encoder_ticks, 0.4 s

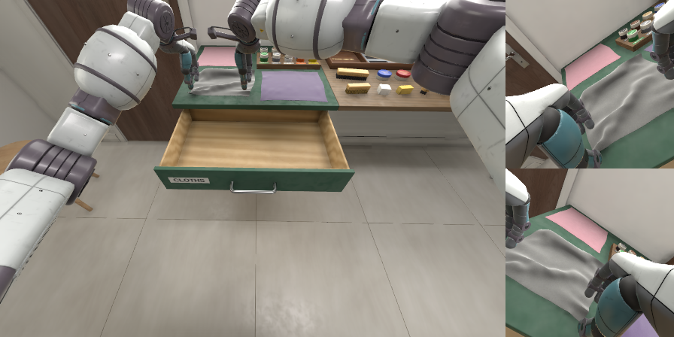R joints 131 17 -99 72 -115 66 -116, 963 44 865, -2 0 -100, 100 -1 -2, 39, tips 21 28 153, 30 88 155, 6 88 155. L joints 96 29 -36 78 38 -85 24, 967 249 862, -2 0 -100, -100 0 2, 40, tips 22 -28 153, 30 -88 154, 6 -89 154. Torso joints 282. Base. Camera 252 1 1224, 62 1 -79, 2 -100 0
3540,2236,926,2864,740,2795,723,39,21,28,153,30,88,155,6,88,155,3145,2384,1636,2939,2475,1086,2318,40,22,-28,153,30,-88,154,6,-89,154,282,0,0,2048

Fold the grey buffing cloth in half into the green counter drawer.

3525,2213,926,2809,741,2775,697,39,21,29,153,30,88,155,6,88,155,3149,2372,1633,2901,2470,1111,2304,40,22,-28,153,30,-88,155,6,-89,154,282,0,0,2048
